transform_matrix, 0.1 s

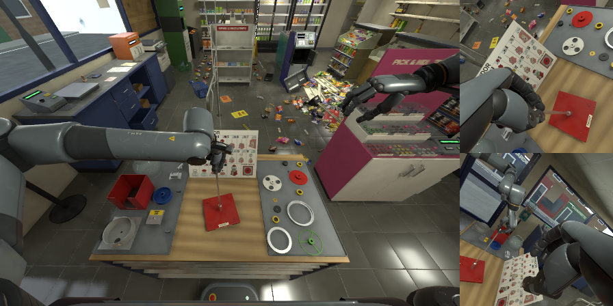R 517 -360 573, 8 40 -91, 17 90 41, 35, tips 17 21 124, 26 72 125, 6 72 124, -13 41 67. L 473 50 370, -28 13 -95, -88 36 31, 0, tips 18 -43 123, 24 -57 124, 6 -50 123, -13 -41 58. Base. Head 0 46. Camera 130 0 812, 70 0 -72, 0 -100 0
right matrix: -0.982 0.171 0.081 0.517 0.189 0.898 0.397 -0.360 -0.005 0.405 -0.914 0.573; gripper: 0.035; thumb: 0.017 0.021 0.124; index: 0.026 0.072 0.125; middle: 0.006 0.072 0.124; ring: -0.013 0.041 0.067
left matrix: -0.384 -0.880 -0.281 0.473 -0.923 0.362 0.126 0.050 -0.009 0.308 -0.951 0.370; gripper: 0.000; thumb: 0.018 -0.043 0.123; index: 0.024 -0.057 0.124; middle: 0.006 -0.050 0.123; ring: -0.013 -0.041 0.058
base: 0.000 0.000 0.000
head: 0.000 0.802

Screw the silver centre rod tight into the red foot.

right matrix: -0.982 0.172 0.081 0.518 0.190 0.898 0.397 -0.360 -0.004 0.405 -0.914 0.573; thumb: 0.017 0.020 0.124
left matrix: -0.750 -0.632 -0.198 0.475 -0.662 0.711 0.237 0.051 -0.009 0.308 -0.951 0.371; thumb: 0.018 -0.050 0.120; index: 0.024 -0.052 0.123; middle: 0.006 -0.048 0.122; ring: -0.013 -0.041 0.057
